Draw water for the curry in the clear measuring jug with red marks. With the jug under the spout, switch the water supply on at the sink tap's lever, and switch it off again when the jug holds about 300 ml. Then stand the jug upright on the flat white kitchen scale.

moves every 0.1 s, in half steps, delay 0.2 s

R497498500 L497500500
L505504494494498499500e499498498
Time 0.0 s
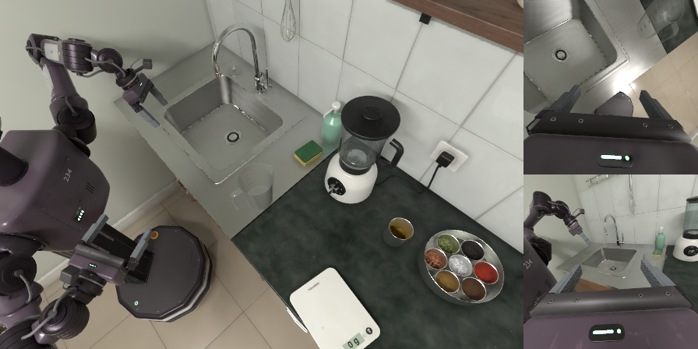C559 R405656316529513595595511470110e347710235 L401675421539591483501481402110e309636465

R497500500 L515512484487496500493e500498500
L532526469476492501500e518508511
L554540452464488502488
L569548439461484501500
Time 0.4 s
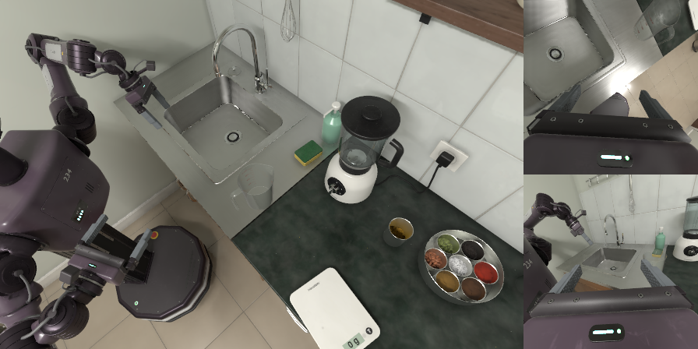C559 R405656316529514595595511470110e347710235 L404677418539589477503474403103e309635465

L576550431467480502493
L562542436477482502500
L543528451487488502500
L529518461494490502500
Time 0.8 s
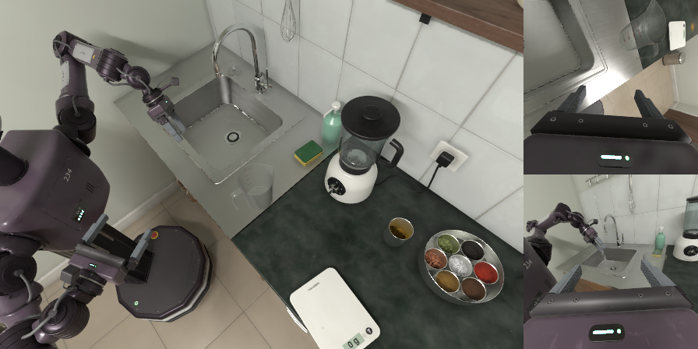C559 R405657316529514595595511469110e347710235 L419688405540582460516451414090e325641473

L527516465497490500500
L529518469497490500493
L529518469500490503500e625612487
L527518463504490502500e615578474
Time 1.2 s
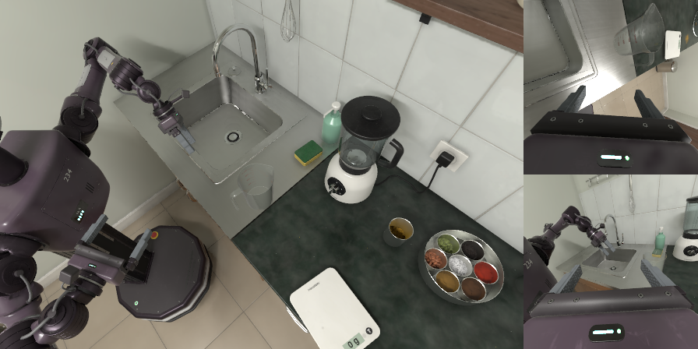C559 R404656316529514595595511469110e347710235 L426692396543581459523447419084e344651476

L527514460508492501500e594524473
L523514461508492501500e577490473
Re503498498 L521512462508490501493e569474472
Re502496499 L521512465511490502500e566458468
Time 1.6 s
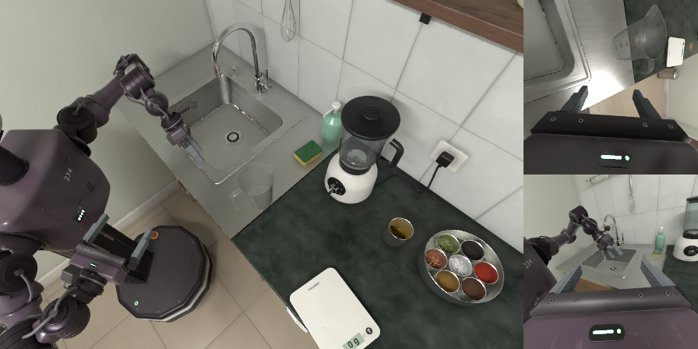C559 R405657316529514595595511469110e347710235 L433697388543583464529449419083e367667472

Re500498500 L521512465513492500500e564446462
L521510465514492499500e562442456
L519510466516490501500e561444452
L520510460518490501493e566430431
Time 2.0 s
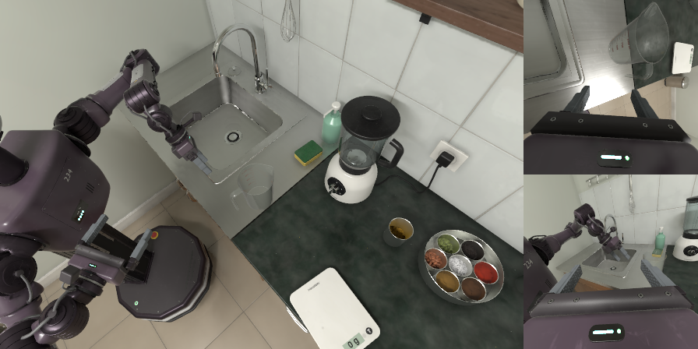C559 R405657316529514595595511469110e347710235 L438700380545586474535457417076e382658465

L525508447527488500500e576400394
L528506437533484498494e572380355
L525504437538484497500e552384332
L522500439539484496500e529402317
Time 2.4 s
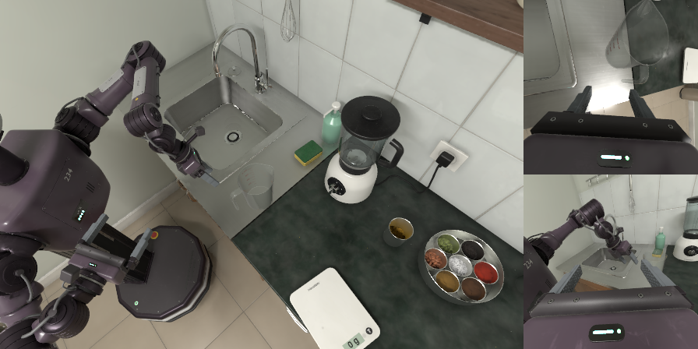C559 R405657317529514595595511469110e347710235 L444702369546589494543472414063e396641448

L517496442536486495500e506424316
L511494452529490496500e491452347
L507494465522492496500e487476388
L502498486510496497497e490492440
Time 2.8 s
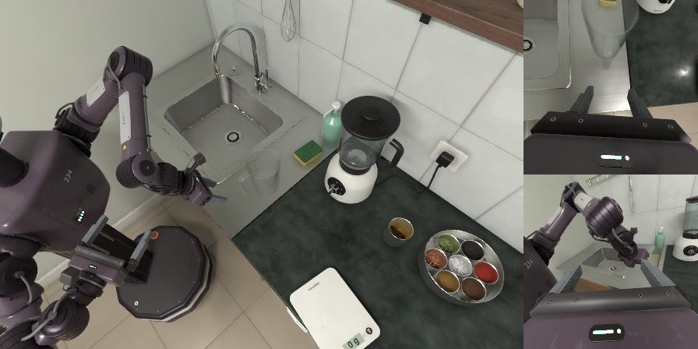C559 R405657316529513595595511470110e347710235 L449702356548584524553495415063e403619410

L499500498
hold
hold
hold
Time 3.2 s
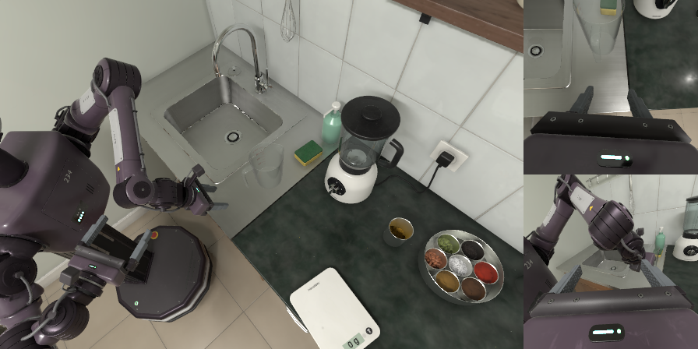C559 R405657316529513595595511470110e347710235 L450702352548582532555500417060e400615395

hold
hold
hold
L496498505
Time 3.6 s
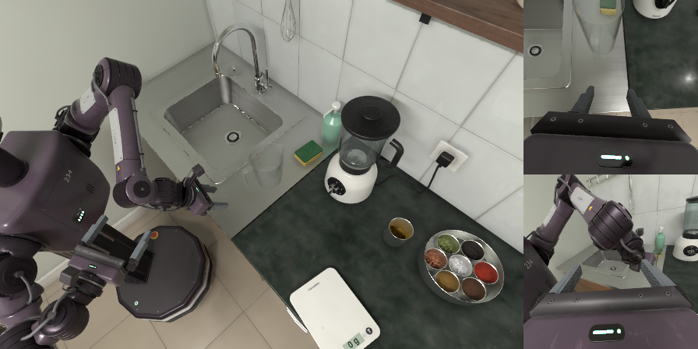C559 R405657316529513595595511469110e347710235 L450702352548582531555500416060e400615395

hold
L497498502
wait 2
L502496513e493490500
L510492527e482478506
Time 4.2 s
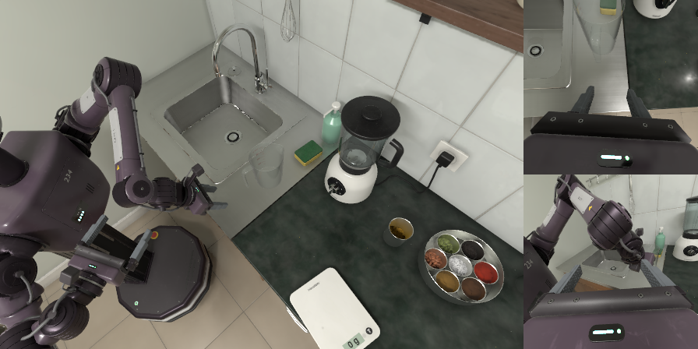C559 R405657316529513595595511470110e347710235 L450702352548582531555500416060e400615396

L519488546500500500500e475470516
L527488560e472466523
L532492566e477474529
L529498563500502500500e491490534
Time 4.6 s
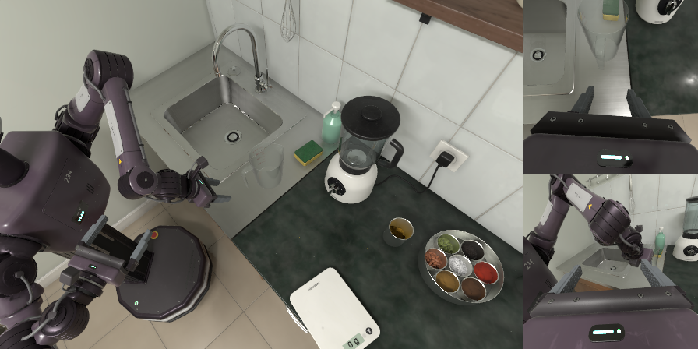C559 R405657316529513595595511470110e347710235 L453700359548582532555500416060e397611398

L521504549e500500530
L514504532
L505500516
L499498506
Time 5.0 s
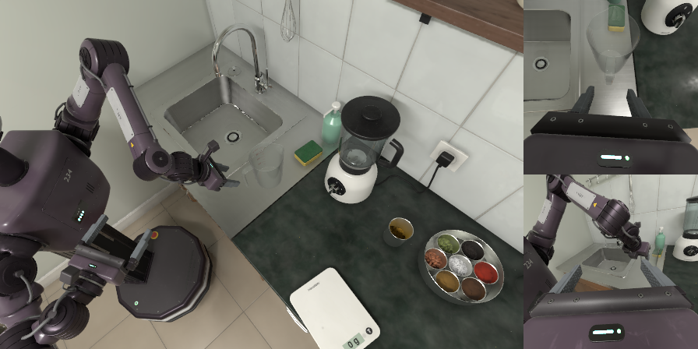C559 R405657316529514595595511469110e347710235 L460700371548582531554500416060e393607405

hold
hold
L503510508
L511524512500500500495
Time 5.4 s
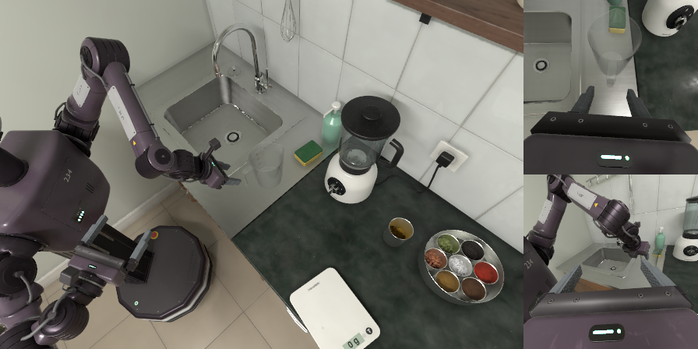C559 R405657316529513595595511470110e347710235 L460700372548582531554500416060e394607406

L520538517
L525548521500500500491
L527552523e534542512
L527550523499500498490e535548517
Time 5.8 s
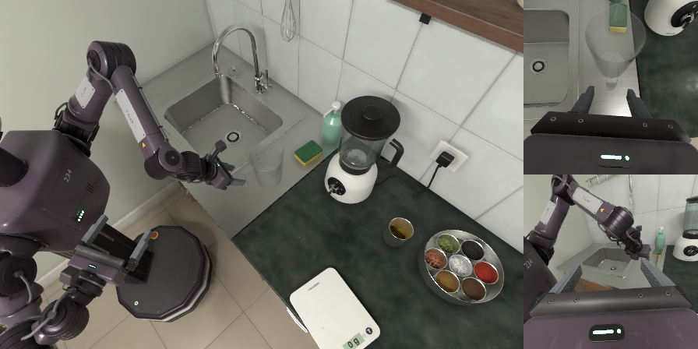C559 R405657316529513595595511469110e347710235 L464707375548582532554500416060e396610406

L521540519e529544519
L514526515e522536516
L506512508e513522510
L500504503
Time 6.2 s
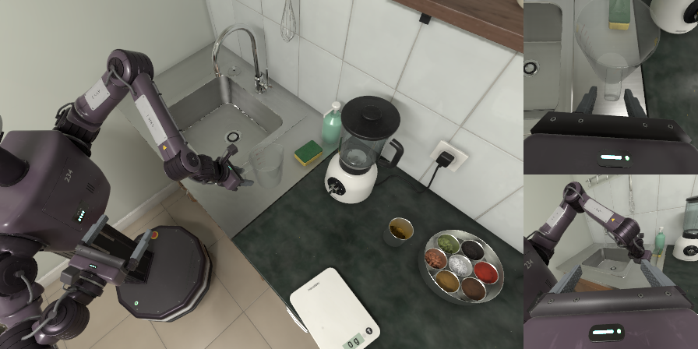C559 R405657316529514595595511469110e347710235 L470717379548582531554500416050e403619409

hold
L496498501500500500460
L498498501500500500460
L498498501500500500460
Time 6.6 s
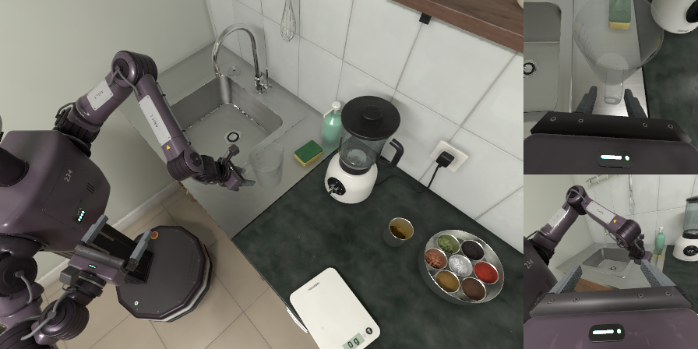C559 R405657316529513595595511469110e347710235 L470718379549582531554500416050e404622411

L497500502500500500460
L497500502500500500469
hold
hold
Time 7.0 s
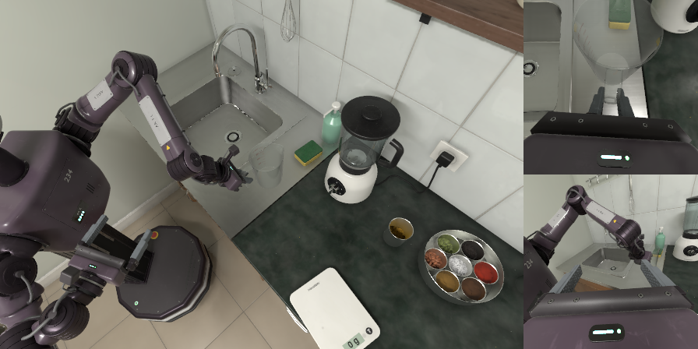C559 R405657316529513595595511470110e347710235 L470718379549582532554500416022e404622411

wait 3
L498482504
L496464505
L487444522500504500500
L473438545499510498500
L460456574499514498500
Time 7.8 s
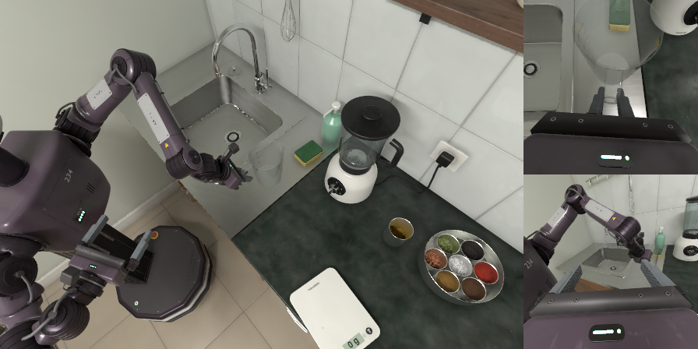C559 R405657316529513595595511470110e347710235 L470714379548582531554500416022e403620412

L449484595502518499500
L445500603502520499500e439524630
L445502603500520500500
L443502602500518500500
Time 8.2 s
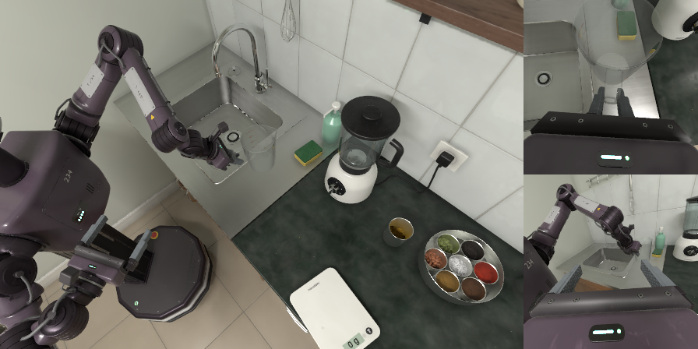C559 R405657316529513595595511470110e347710235 L462706394552582526545500411022e392615432

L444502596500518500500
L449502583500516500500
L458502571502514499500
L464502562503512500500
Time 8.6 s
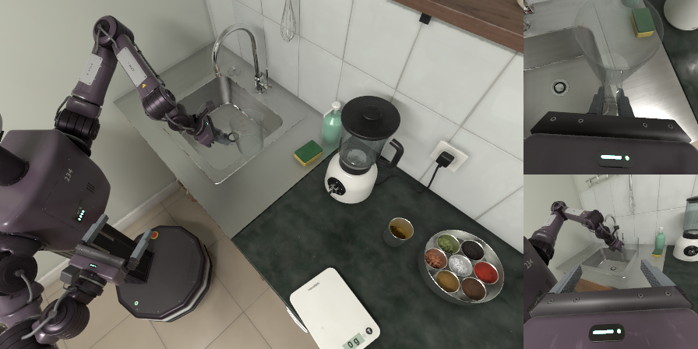C559 R405657316529513595595511470110e347710235 L450706416555582517531499405022e372628462

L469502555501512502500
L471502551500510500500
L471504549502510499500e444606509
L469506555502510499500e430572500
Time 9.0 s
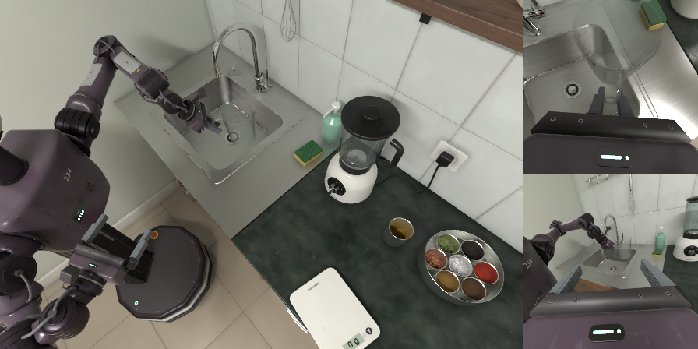C559 R405657316529514595595511470110e347710235 L443707431556582511520500402022e354654475

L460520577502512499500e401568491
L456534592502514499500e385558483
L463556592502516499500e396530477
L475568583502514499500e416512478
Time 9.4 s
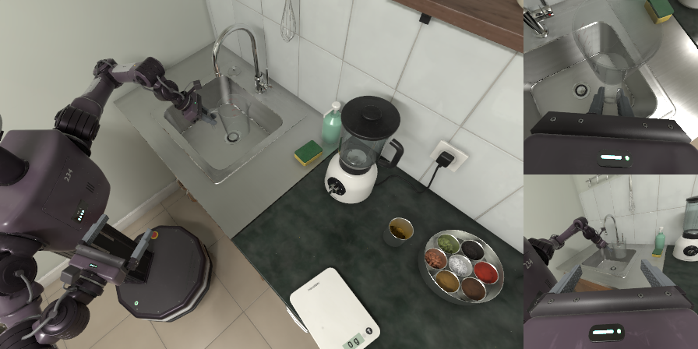C559 R405656316529514595595511470110e347710235 L436710443557582506511500401022e337674476

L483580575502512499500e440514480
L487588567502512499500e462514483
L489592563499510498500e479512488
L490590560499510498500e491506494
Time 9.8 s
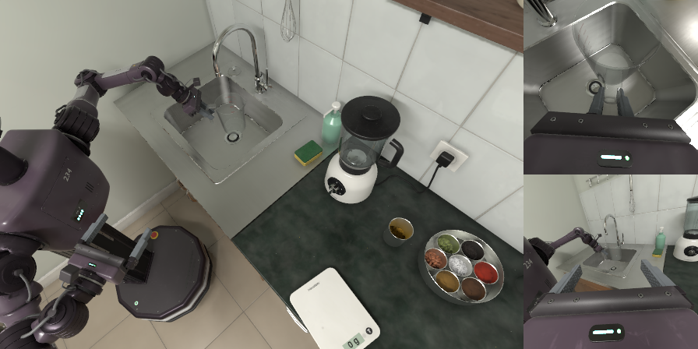C559 R405656316529514595595511470110e347710235 L430725463557582500500500400022e318680471

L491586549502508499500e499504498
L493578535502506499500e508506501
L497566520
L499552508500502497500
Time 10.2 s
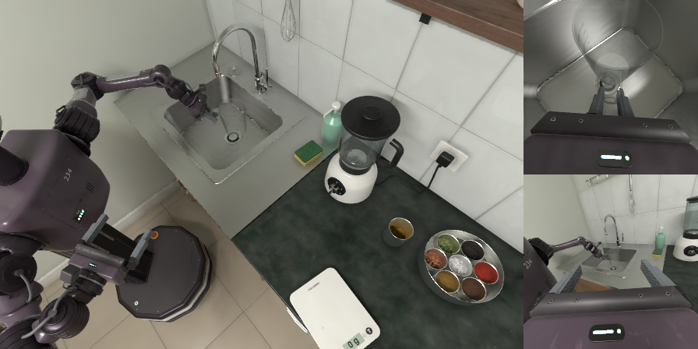C559 R405656317529514595595511469110e347710235 L428746476557582496493500400022e315681469

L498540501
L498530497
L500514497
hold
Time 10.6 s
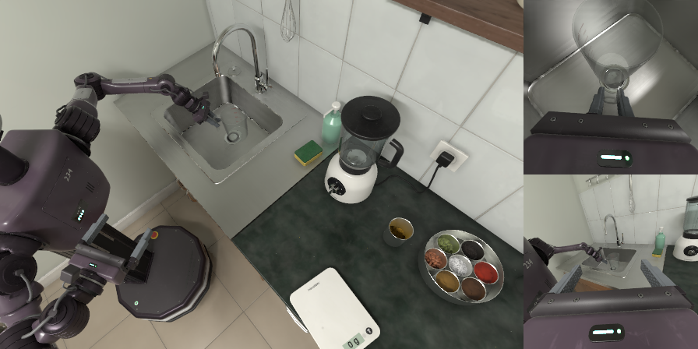C559 R405657316529514595595511469110e347710235 L428759480557582495491500400022e317681470

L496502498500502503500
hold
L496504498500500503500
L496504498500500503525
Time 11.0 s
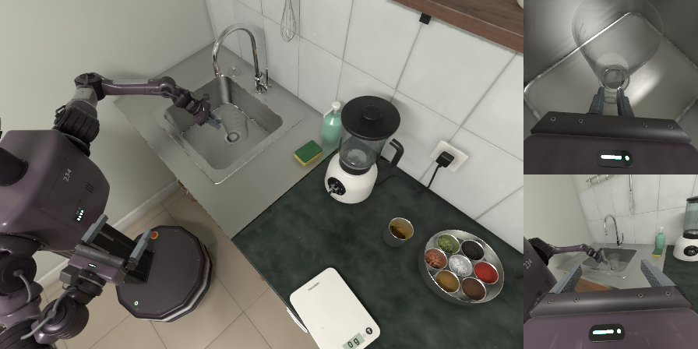C559 R405657316529514595595511470110e347710235 L428760480558581495491500400022e317681470

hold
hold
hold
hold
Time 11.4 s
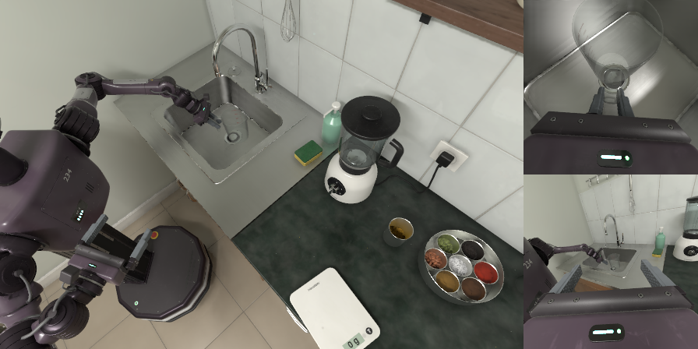C559 R405657316529514595595511470110e347710235 L428760480558581495490500400022e318681470

hold
L496494498e498506497
L489482498e488506494
L479466498e477498492
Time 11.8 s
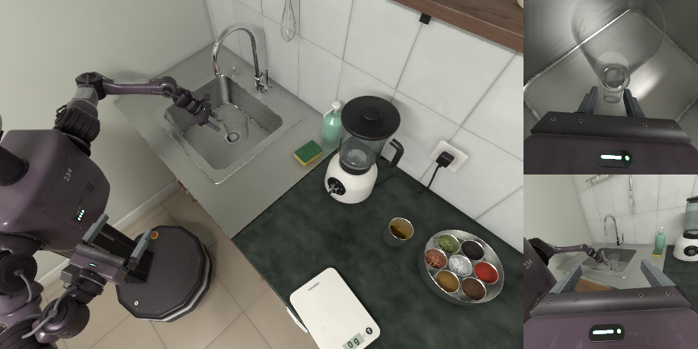C559 R405657316529514595595511469110e347710235 L428761480557582495490500400047e318681470

L469442498500498500500e462498486
L467420492502494499500e456500481
L494414472502480496500e473502487
L530418450504466495500e507502502
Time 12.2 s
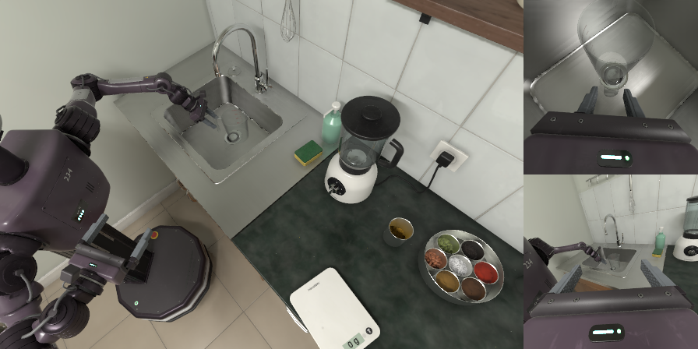C559 R405657317529514595595511470110e347710235 L424754480557582495491500400047e312682468

L561432438505458494500e547494523
L577448433504454492500e586480539
L574458438504456492500e608462545
L564462442504460492500e626446539
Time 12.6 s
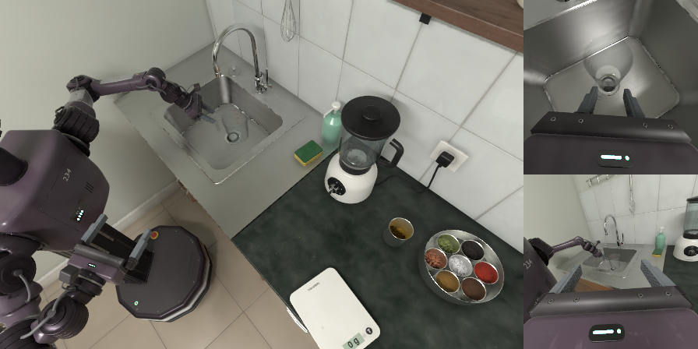C559 R404656316529514595595511470110e347710235 L429737471560580511514503401047e313682468

L560462453504462492500
L559458472505464494500
L560458480504464495500e654394486
L569454496502460493496e647412463
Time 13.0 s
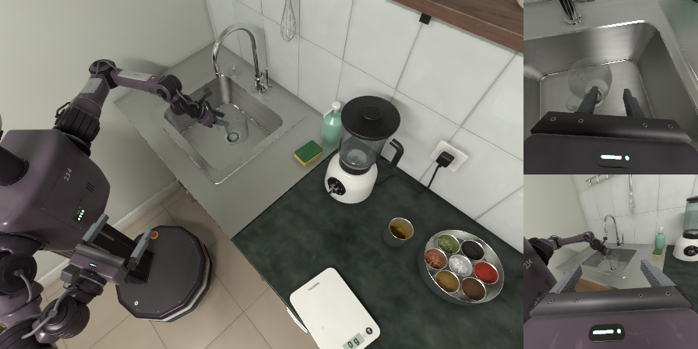C559 R405656316529514595595511469110e347710235 L445728458558575532544504410047e340669476

L580448520504456492500e634432448
L581442549504458492494e604450448
L572446571502464493500e572466456
L564450587504468492497
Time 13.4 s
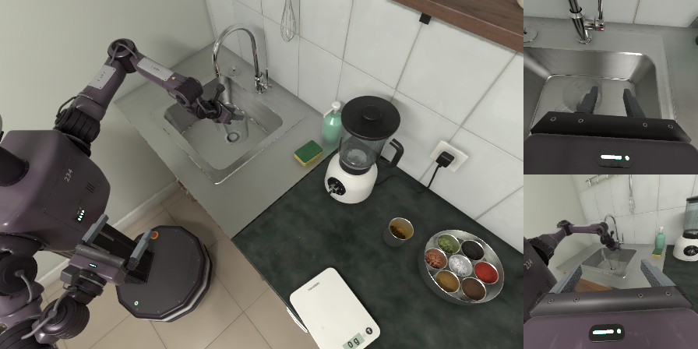C559 R405657316529514595595511469110e347710235 L461718459549571550569504427047e371650470

L560452595505470494500
L558454592504472495500
L555458584504474495500
L543466568504480495500
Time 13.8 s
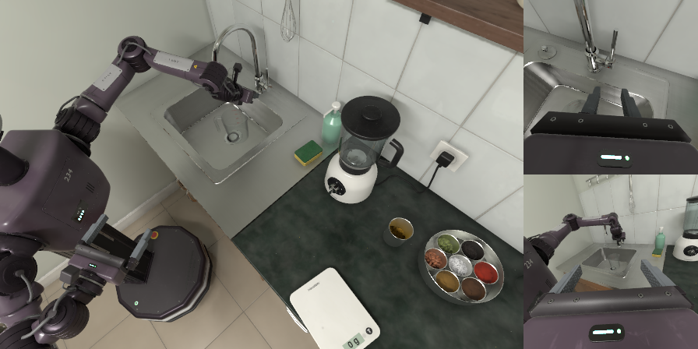C559 R405656316529514595595511469110e347710235 L476708476537568563585502448038e384644461

L527474547502486496500
L513482528500492497497
hold
L498496504
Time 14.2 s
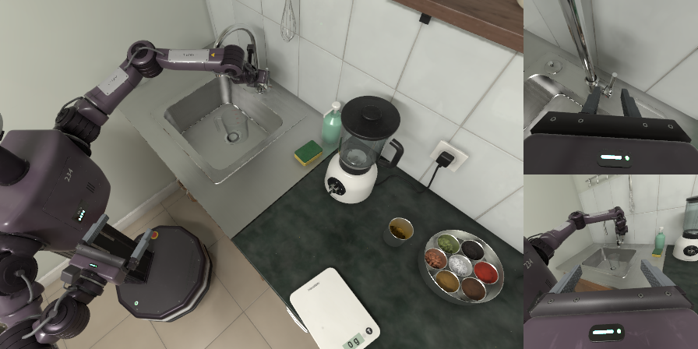C559 R405657316529514595595511469110e347710235 L487700491528566570593500462038e394643452

hold
hold
hold
hold
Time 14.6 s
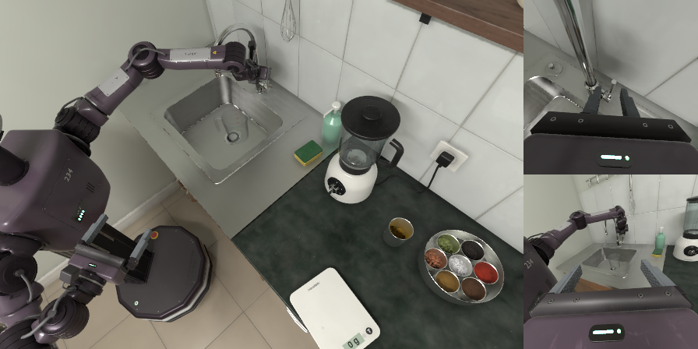C559 R405656316529514595595511470110e347710235 L488700492528566570593500463035e395643451

L496498498
hold
L499502506
L504512515
L508522524500500500497
L511530534
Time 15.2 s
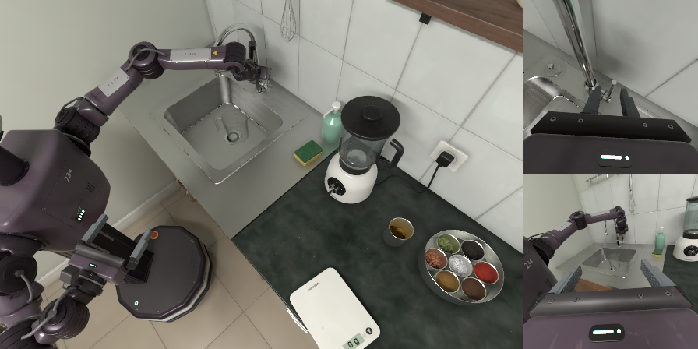C559 R405656316529514595595511469110e347710235 L488700493528566570593500463035e395644451

L510530537502500499495
L507526530
L503514518500500500495
L500504507
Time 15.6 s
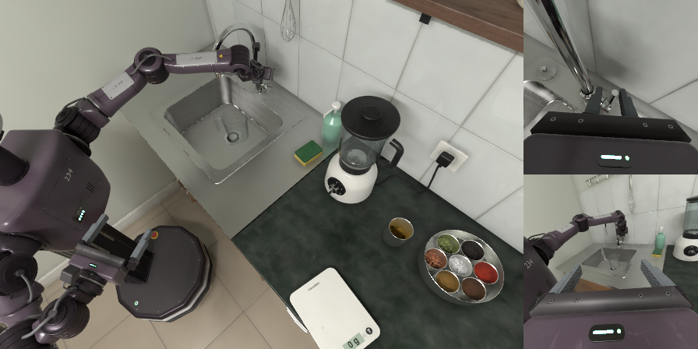C559 R405657316529514595595511469110e347710235 L491707501528565570593500463030e398648449

L497498500500500500495
hold
L498496497502500499495
hold
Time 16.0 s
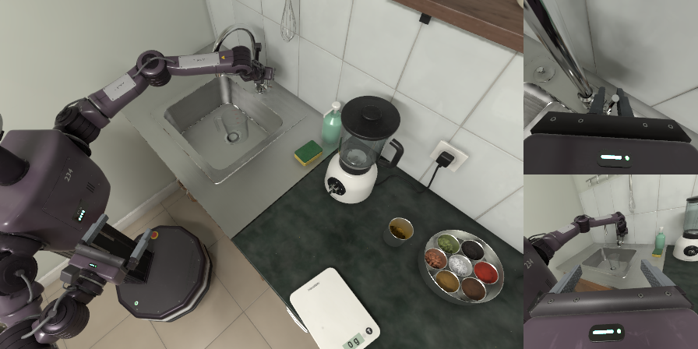C559 R405657316529514595595511469110e347710235 L491709503527566570593500463021e399650448

L494498499500500500495
hold
L493498500499500498496
hold
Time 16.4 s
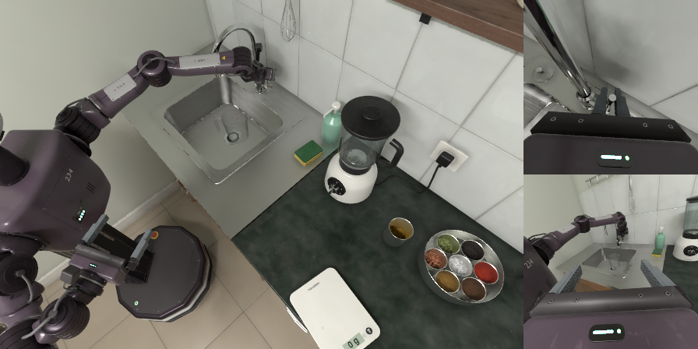C559 R405657316529514595595511469110e347710235 L492709502528565571593501463013e399650448

L489498498504500492500
L484496495512500483500
L478494491521500475500
L476494488525500467500
L475496486524500465500e463516537
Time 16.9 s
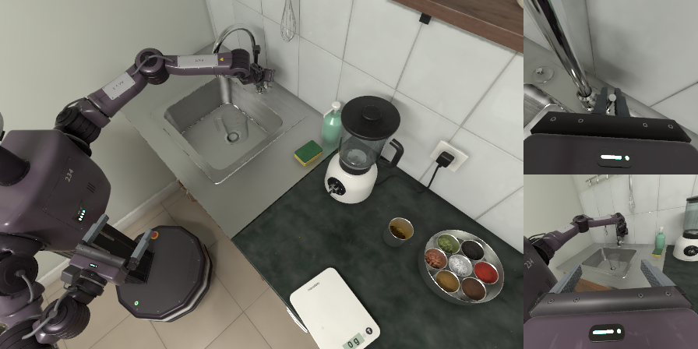C559 R405657316529514595595511470110e347710235 L491708501531560574593498463012e396649451

L476498488523500468500e471524529
L478498491520500473500e481522519
L482498493513500480500e491516512
L488498497506500485500
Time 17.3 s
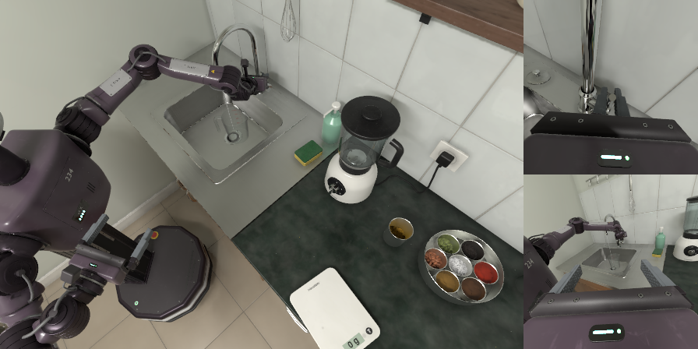C559 R405657316529514595595511470110e347710235 L488708498542537583591485461012e388651459

L489498498
L491498502499500496500
L491498502
hold
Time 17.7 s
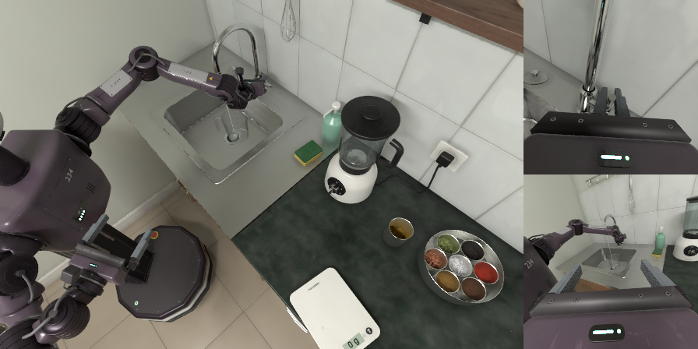C559 R405657316529514595595511470110e347710235 L486708497545526585589479460012e387653461

hold
hold
hold
hold
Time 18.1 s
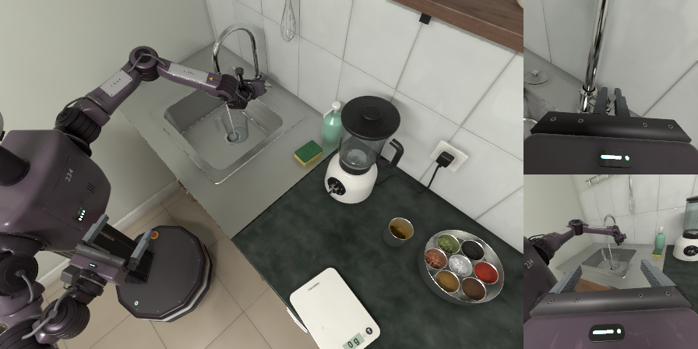C559 R405657316529514595595511469110e347710235 L486708497545526585589479460012e387654461

hold
hold
hold
hold
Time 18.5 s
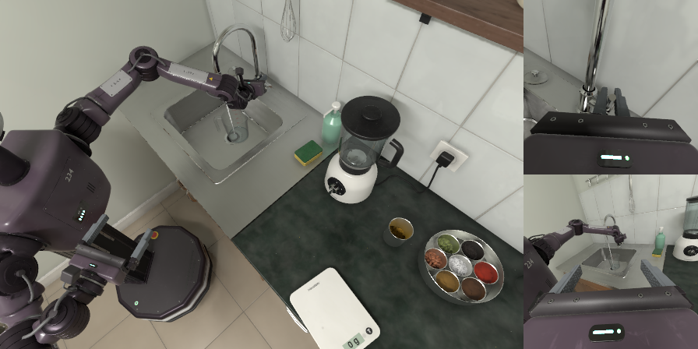C559 R405657316529514595595511470110e347710235 L486708497545526585589479460012e387654461

hold
hold
hold
hold
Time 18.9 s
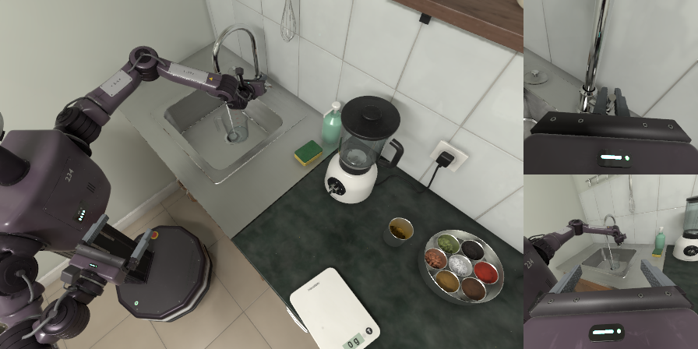C559 R405657316529514595595511470110e347710235 L486708497545526585589479460012e387654461

hold
hold
hold
hold
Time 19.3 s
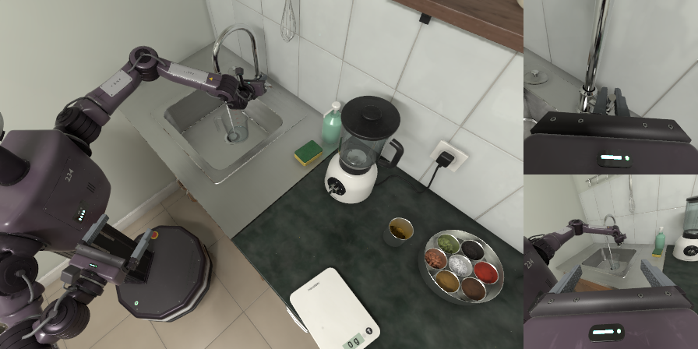C559 R405657316529514595595511470110e347710235 L486708497545526585589479460012e387654461

hold
hold
hold
hold
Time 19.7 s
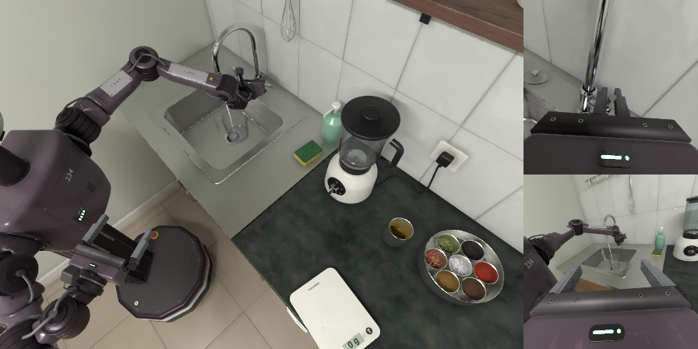C559 R405657316529514595595511470110e347710235 L486708497545526585589479460012e387654461

hold
hold
hold
hold
